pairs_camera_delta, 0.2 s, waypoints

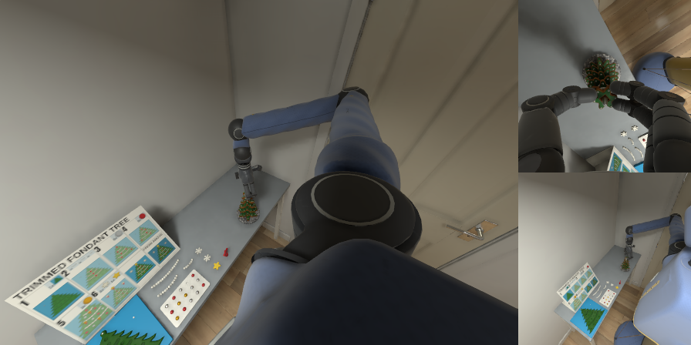R -57 107 917, 6 76 65, 34 60 -73, 21, tips 0 -23 159, 15 17 159, -15 23 160. Base. Head -55 43. Camera 898, 0 -73 -68

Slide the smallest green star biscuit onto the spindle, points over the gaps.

position x=+0 y=-1 z=-1 rotation rx=+0.3 ry=-0.1 rz=+0.2 thumb thumb_x=+0 thumb_y=-1 thumb_z=+0 index index_x=+0 index_y=+1 index_z=+0 middle middle_x=+0 middle_y=+1 middle_z=+0 | base forward=+0 left=+0 turn_left=+0.0
